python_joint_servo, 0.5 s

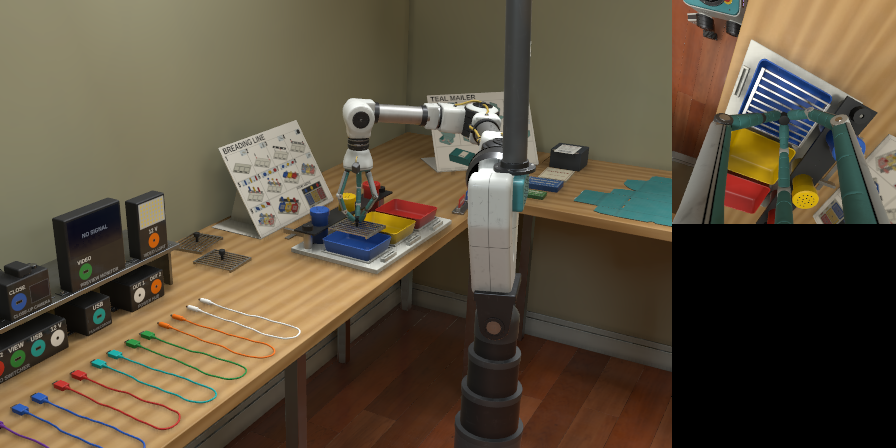R joints 99 79 -90 105 -88 95 -136, 447 -396 971, 0 0 -100, 95 -32 0, 12, tips 0 -12 198, 11 6 199, -11 6 199. Torso joints 331. Base. Camera -149 1747 1794, 27 -89 -35, -96 -29 0
arm.servo_j([1.727, 1.377, -1.571, 1.824, -1.531, 1.664, -2.370])
arm.gripper.move(0.012)
arm.move_thumb(0.000, -0.012, 0.198)
arm.move_index(0.011, 0.006, 0.199)
arm.move_middle(-0.011, 0.006, 0.199)
torso.move(0.331)
base.move(0.000, 0.000, 0.000)

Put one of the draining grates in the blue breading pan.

arm.servo_j([1.710, 1.380, -1.577, 1.828, -1.543, 1.645, -2.370])
arm.gripper.move(0.009)
arm.move_thumb(0.000, 0.004, 0.192)
arm.move_index(-0.013, -0.006, 0.188)
arm.move_middle(0.013, -0.008, 0.188)
